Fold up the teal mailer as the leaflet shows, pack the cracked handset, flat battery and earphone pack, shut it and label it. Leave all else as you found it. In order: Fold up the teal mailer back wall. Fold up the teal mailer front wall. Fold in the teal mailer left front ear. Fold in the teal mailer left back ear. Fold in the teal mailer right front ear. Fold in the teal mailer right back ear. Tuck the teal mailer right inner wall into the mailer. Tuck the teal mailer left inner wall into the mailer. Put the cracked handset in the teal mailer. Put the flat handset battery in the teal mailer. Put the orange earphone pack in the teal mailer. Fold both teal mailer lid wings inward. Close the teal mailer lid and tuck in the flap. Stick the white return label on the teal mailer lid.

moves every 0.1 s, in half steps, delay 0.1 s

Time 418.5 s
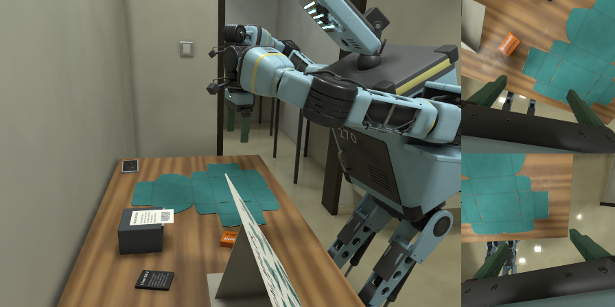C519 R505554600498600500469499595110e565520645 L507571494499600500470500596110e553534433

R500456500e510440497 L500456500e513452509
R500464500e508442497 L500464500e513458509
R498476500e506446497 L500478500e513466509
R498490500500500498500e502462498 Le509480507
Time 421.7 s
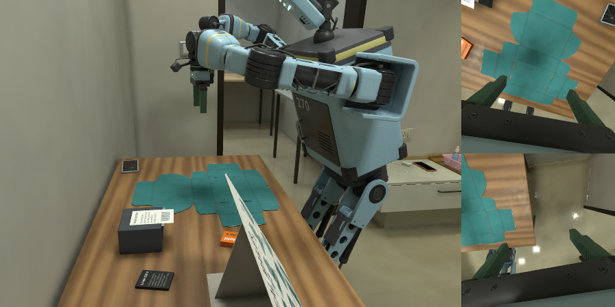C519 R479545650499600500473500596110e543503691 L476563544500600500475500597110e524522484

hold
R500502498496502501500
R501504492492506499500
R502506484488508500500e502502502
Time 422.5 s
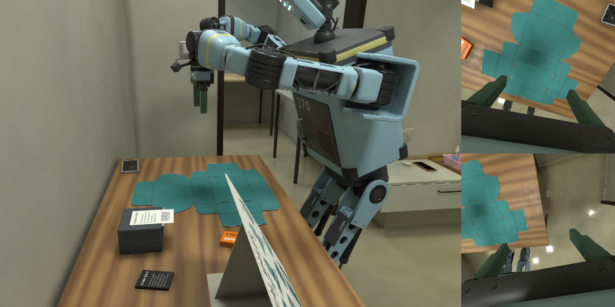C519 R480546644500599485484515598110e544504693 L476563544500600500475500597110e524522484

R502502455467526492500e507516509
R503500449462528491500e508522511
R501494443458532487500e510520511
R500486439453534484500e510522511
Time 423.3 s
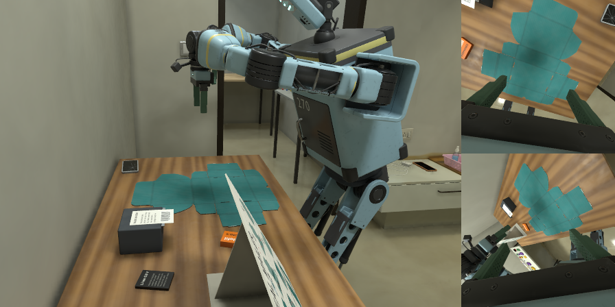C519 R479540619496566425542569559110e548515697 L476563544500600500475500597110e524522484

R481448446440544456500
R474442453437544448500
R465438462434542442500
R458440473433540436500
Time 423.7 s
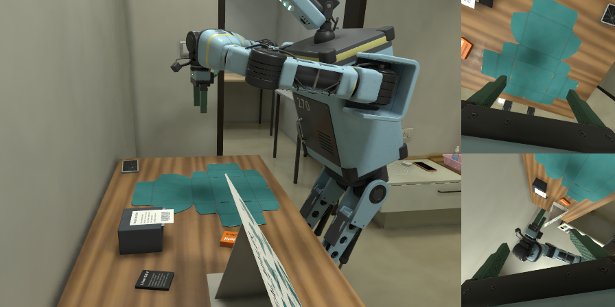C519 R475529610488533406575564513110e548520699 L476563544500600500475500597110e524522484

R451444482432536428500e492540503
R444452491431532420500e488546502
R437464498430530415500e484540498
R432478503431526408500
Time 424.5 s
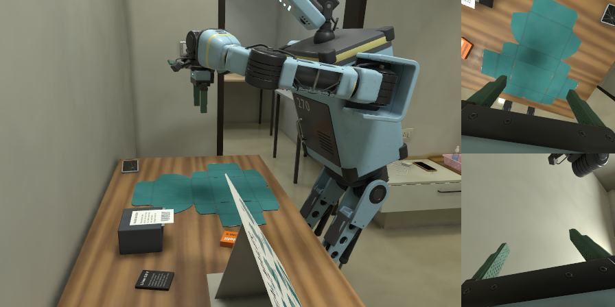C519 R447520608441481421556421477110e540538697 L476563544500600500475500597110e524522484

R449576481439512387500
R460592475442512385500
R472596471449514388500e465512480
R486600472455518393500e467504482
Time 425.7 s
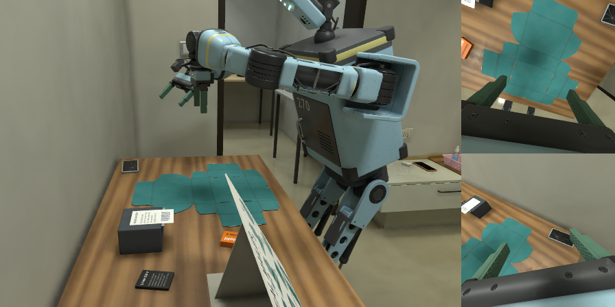C519 R441567601444564448428492569110e523540687 L476563544500600500475500597110e524522484

R522526527497544448500e487482492
R520516530498544452500e487480490
R522514529500544456500e487482490
R524508529503542459500e489482491
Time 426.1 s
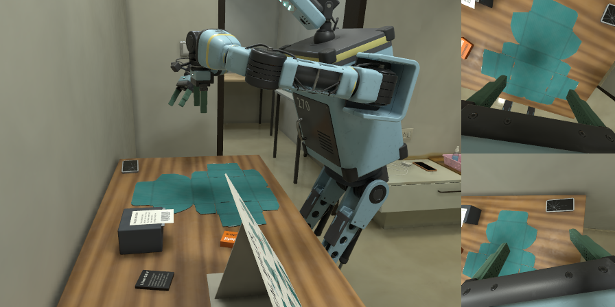C519 R446572607457582462456518588110e520536685 L476563544500600500475500597110e524522484

R524506529503542463500e488480489
R524500527506540467500e491482491
R526500527506538471500e491484491
R524498527506536473500e493484493
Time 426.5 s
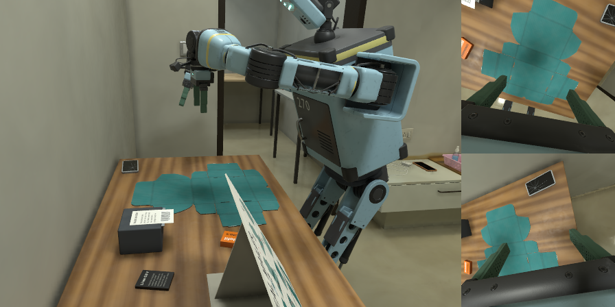C519 R452573614472593478495522597110e518531683 L476563544500600500475500597110e524522484

R522494525507534477500e493486493
R521490523508532481500e495486495
R521494521508528483500e495488495
R517490520508524485500e497486496
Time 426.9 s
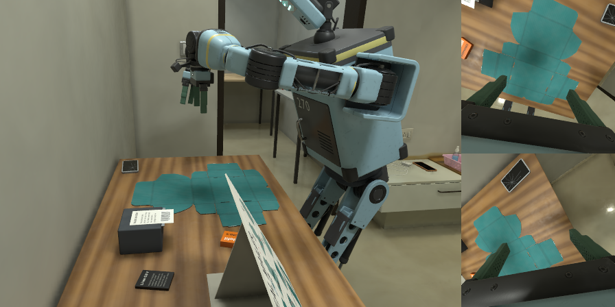C519 R457572618482598487519517597110e517529682 L476563544500600500475500597110e524522484

R514492516508522487500e495488495
R514494514507518489500e497490496
R512494513505514491500
R509494509505512493500
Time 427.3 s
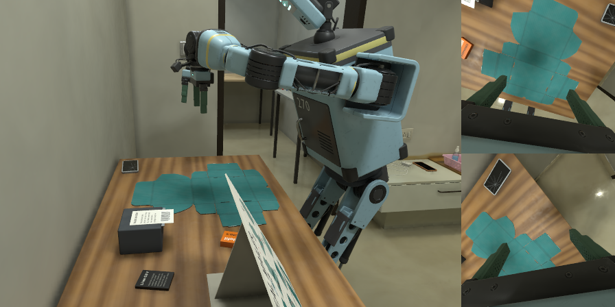C519 R460569622490599494536509593110e516526681 L476563544500600500475500597110e524522484

R507498507503508496500
R503498504502504498500
hold
R500500500
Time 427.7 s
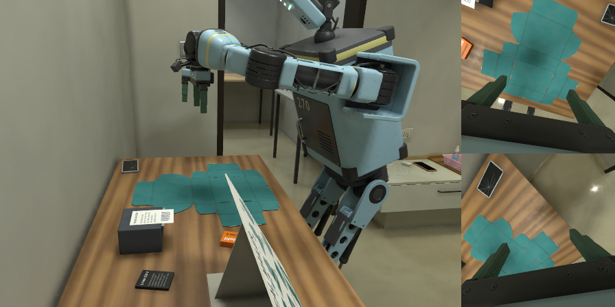C519 R461569623493600497540506591110e516526681 L476563544500600500475500597110e524522484

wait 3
L500502502502500500500
L501504508506498499500
L504504512510494499500
L506506517514492498500
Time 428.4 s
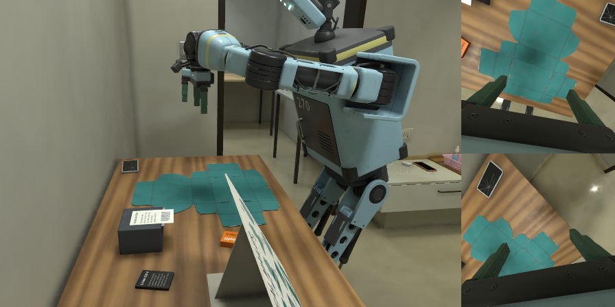C519 R461569623493600497540506591110e516526681 L477564545501600504473497596110e524523483

L507508523518490496500e501508490
L508508529524486495500e502508484
L510504533527482492500e503514479
L513504539531480490500e503520477
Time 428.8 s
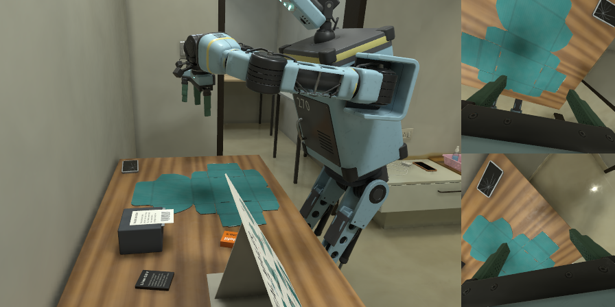C519 R461569623493600497540506591110e516526681 L478565550503598518465485592110e524525481

L516498542535478487500e505520475
L516494544538474485500e506524471
L516486546542470480500e508526471
L518482546545468476500e508530469
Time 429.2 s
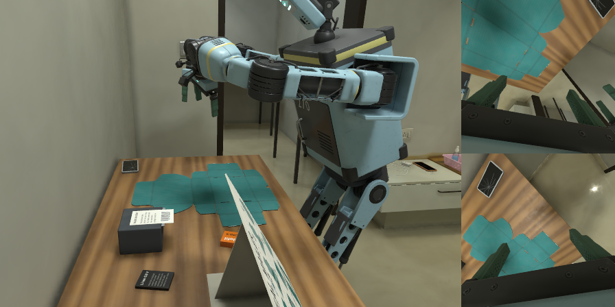C519 R461569623493600497540506591110e516526681 L482564561507588548443465574110e525531475

L518470546549466471500e510532466
L516462542550464465500e511534464
L513452535551460459500e513534464
L510444527552460453500e517538461
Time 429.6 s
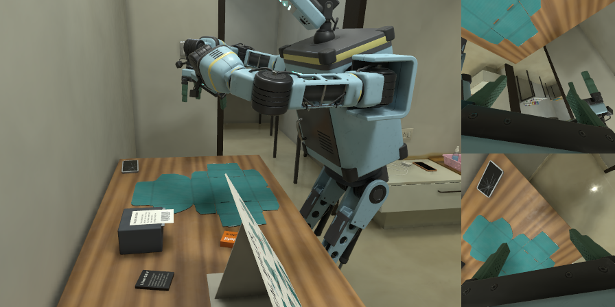C519 R461569623493600497540506591110e516526681 L486556570509562578416462540110e527538467

L504436518554460448500e519538463
L497434506555460442500e523540463
L489430493556460436500e525538462
L481432480557460430500e527540460
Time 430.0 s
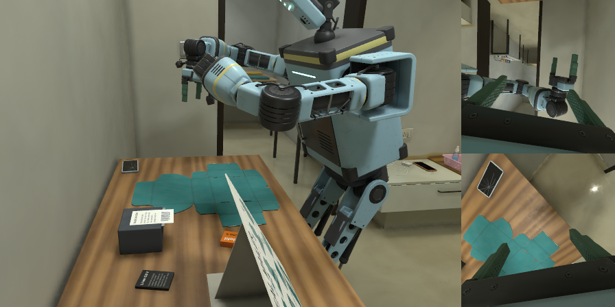C519 R461569623493600496540506591110e516526681 L486543572502528596401488505110e531543461

L473438467557462428500e529542462
L465444452559464426500e533540461
L462452441560466421500e535538463
L456468429560468419500
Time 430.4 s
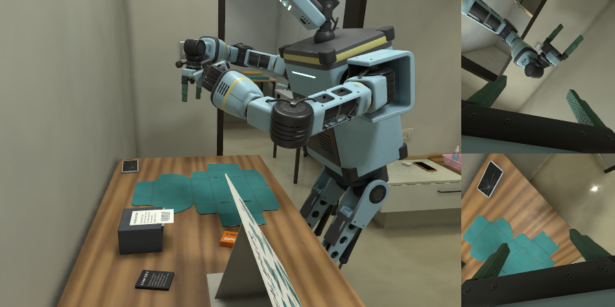C519 R461569623493600497540506591110e516526681 L478529562475487596417554485110e539553450

L453482418562470417500
L454498409562470417500
L459516407560470419500
L463532404560470421500
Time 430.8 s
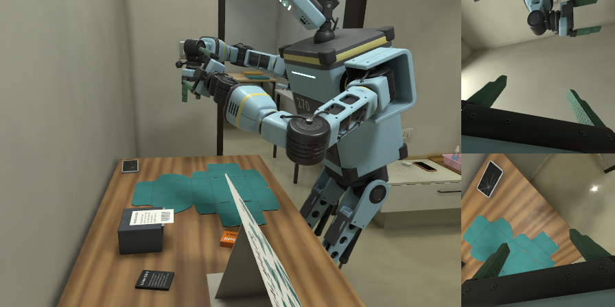C519 R461569623493600497540506591110e516526681 L469527546445474579460592503110e546559444

L469548401560470423500e547528472
L479564404559470426500e546520470
L492574406557468428500e547518472
L502586411555468428500e545518474
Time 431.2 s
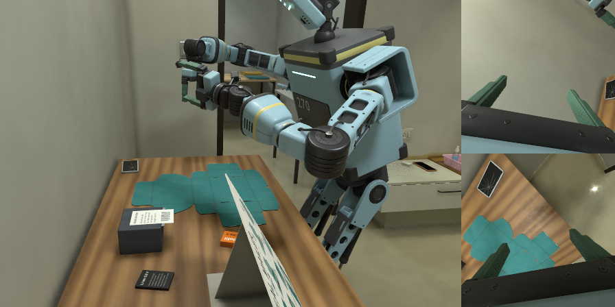C519 R461569623493600497540506591110e516526681 L464541522414488550516587547110e559566436

L513590416552466433500e543512476
L526596422548464437500e543512478
L537594428542464440500e542508480
L546596433539464442500e542506482
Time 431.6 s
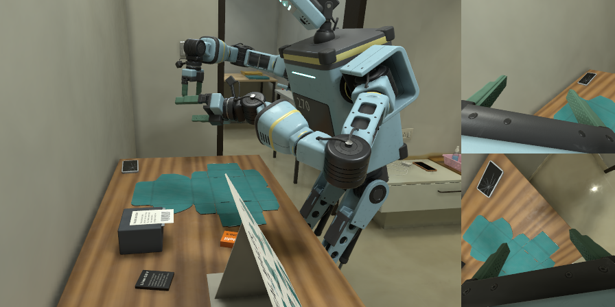C519 R461569623493600497540506591110e516526681 L468559507406515530533554577110e566568432

L555590440533464447500e538504483
L561584445530464452500e536502483
L566578451526466454500
L569570457520468457500
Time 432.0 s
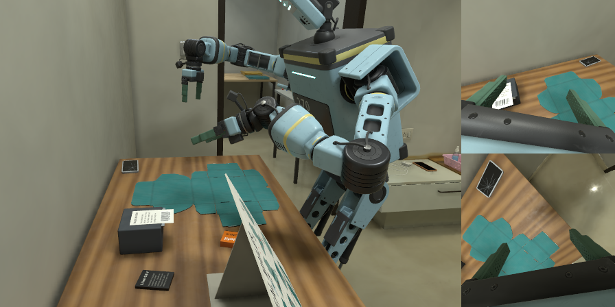C519 R461569623493600497540506591110e516526681 L480578494412546513524520595110e575569428

L570562462517468461500
L566554467514470466500
L563546469510474468500
L559538474508476473500
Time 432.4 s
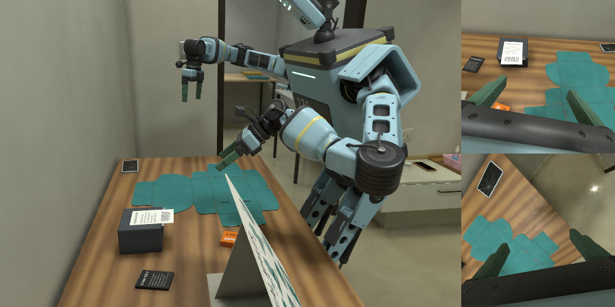C519 R461569623493600497540506591110e516526681 L495591486427568501505504600110e582569426

L554532479505478477500
L546526482504482481500
L536520485502486486500
L529514488502490488500
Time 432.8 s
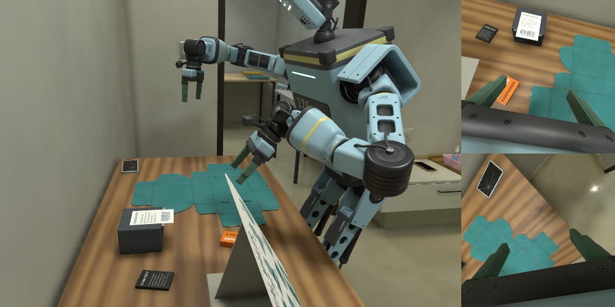C519 R461569623493600497540506591110e516526681 L506598481439579494490500600110e586569424

L519508493501494492500
L510504497501496496500
hold
L500500500
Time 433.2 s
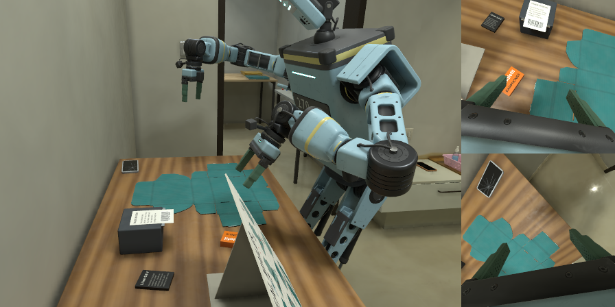C519 R461569623493600497540506591110e516526681 L510599480443582492486500599110e588568424

hold
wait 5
R479532464498526502481 L500512544
R456562429495552505463e451504450 L500524589e430556552
R444578415495560505500 L498532607e418564567
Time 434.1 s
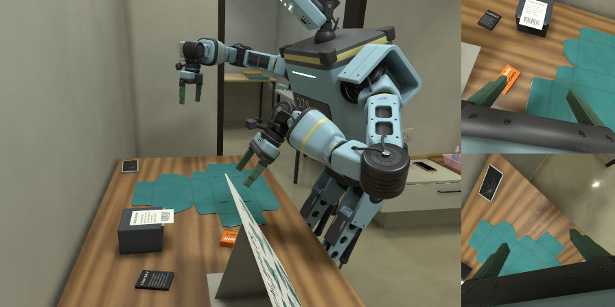C519 R458574618491600497552507585110e514526679 L510601486443582492486499599110e585571426

R444574415495562505460 L498528605
R448576414495562505460 L502528605
R448574416493560507460 L504528604
R448576414493560507460 L502530605
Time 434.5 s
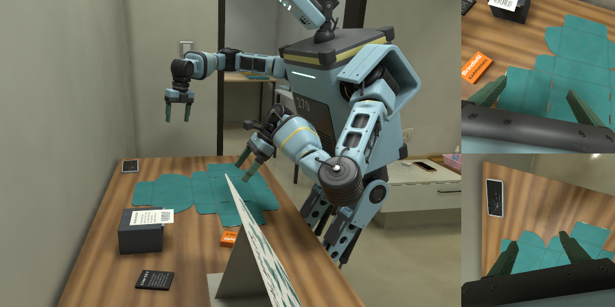C519 R446590600487599498584512553068e501530663 L510607509443582492486500599110e568584442

R446576414495562505460e457532403 L502530603498502500500e450536591
R446574414495562505470e464534394 L501530601e456528591
R449574418495560507468e473540391 L501530599500500500500e468526589
R454582425495554507500e483548391 L502542589e484526577
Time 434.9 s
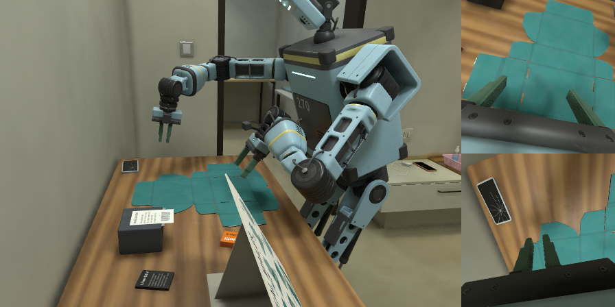C519 R433608580483599502599517504004e490539636 L510615534443582491486501599110e556595467

R461588437495546505500 L501554568e497524557
R474600457497530504500 L502576542e514524526
R487602478498516502500 L503584520e523520505
R495568493 L501556506
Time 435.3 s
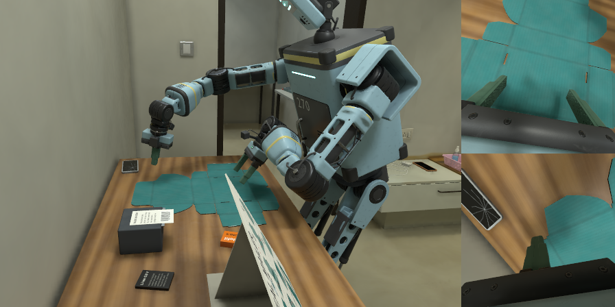C519 R427626570482598503596518481000e490549621 L511627545443582491486501599110e556599475

R498524498500502502500 L500520500
hold
hold
hold
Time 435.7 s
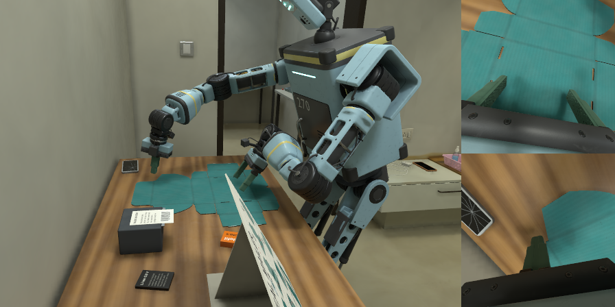C519 R427632569481598504596519479000e491554616 L511632545443582492486501599110e559600475

hold
hold
R498500502
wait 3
R497516506 L500516502
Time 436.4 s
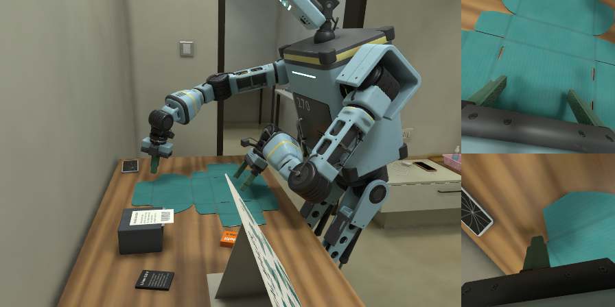C519 R426632570481598504596519479000e491554616 L511632545443582492486500599110e559600475

R493534511 L498532502
R495538507 L496540503
R498530502500498500500 L496536503502500500500
R500516500 L500524502
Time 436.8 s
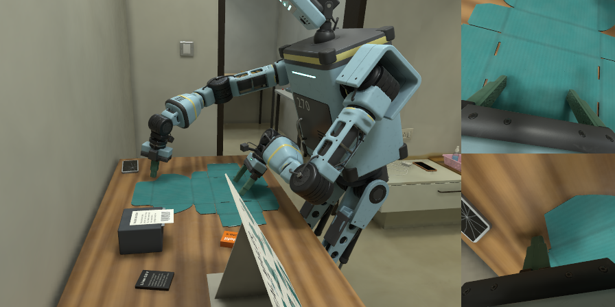C519 R425637571481598504596519479000e492557614 L510637545443582492486500599109e560601475

R500510500
hold
hold
R512506498
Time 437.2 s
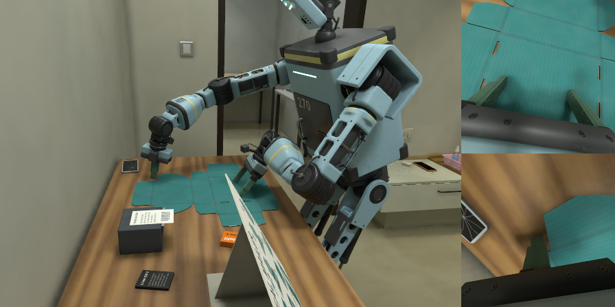C519 R425638571481598504596520480000e492558613 L510637546442581492486500599109e561601475

R524502495
R522502495
hold
hold
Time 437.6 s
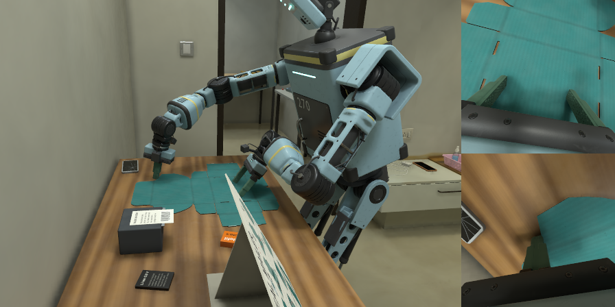C519 R428638571480598504596520480000e492558617 L510637546442581492486500599109e561602475

R506484499
R506466499
R510450501500498498500
R516442500500496498500e490458532
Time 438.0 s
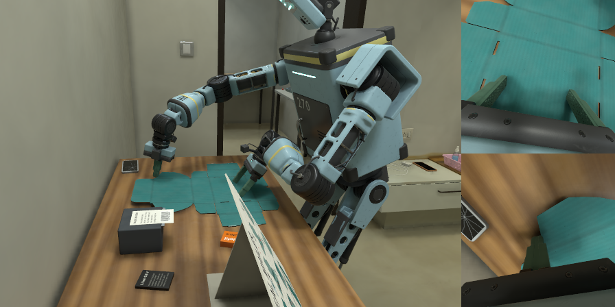C519 R428635571480598504596520480000e491556619 L510637546442581492486500599109e561602475

R527434503499492496500e491452542
R539430503499488496500e494454549
R551432505502484498500e502456558
R553436505499484496500e503460552
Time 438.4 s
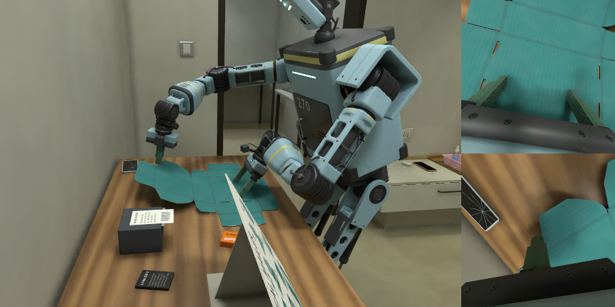C519 R433618572479598502597521486000e490544630 L510637546442581492486500599109e561602475

R517456504495498493500
R468474502491512491510
R444496503493510493508
R448514503497504494528
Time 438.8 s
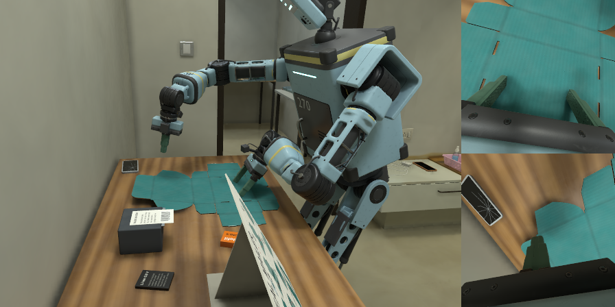C519 R433610573483598498597517484005e490542631 L510637546442581492486500599109e561602475

R474526501501500492500
R496528497501500492540
R511532492501500490528
R519536491502500488536
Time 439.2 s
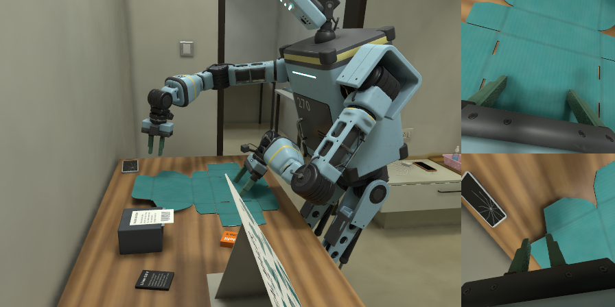C519 R429615572488599498598511484043e490546625 L510637546442581492486500599109e561602475

R525536491502500488500
R527536490503500490531
R529538492501500490500
R529542492500500488524e502516486
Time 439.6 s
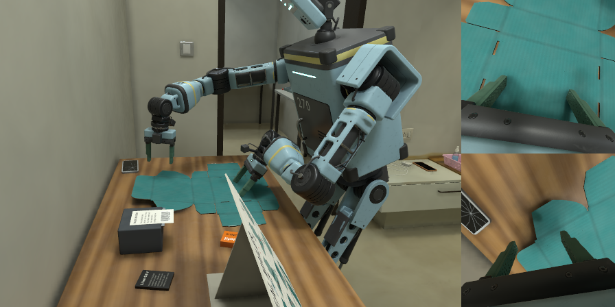C519 R434622571496600500599504484086e490549622 L510637546442581492486500599109e561602475

R531552492502504488500
R529558492503506492500
R520542495501504496500
hold
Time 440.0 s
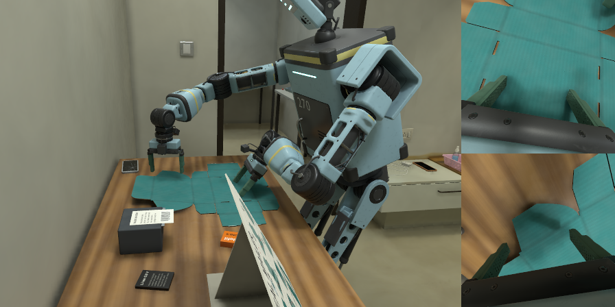C519 R442634568504600501598496482110e491555619 L510637546442581492486500599109e561602475

hold
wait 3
R496504501
hold
hold
